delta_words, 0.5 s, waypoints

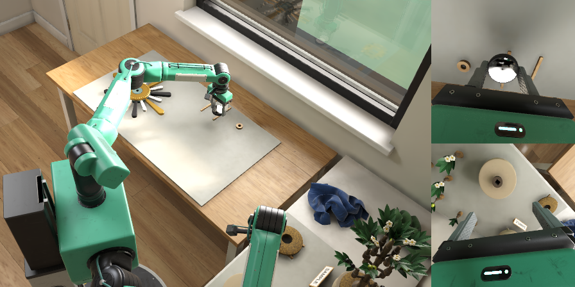R 199 1206 619, 1 100 1, -8 -1 100, 110. L 103 1459 1476, 1 100 0, -71 1 71, 57. Base. Camera 2317, 5 75 66, 100 -6 0

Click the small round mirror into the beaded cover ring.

R right 0 L left 191 away 73 tipaway 0 close 12 B500500500
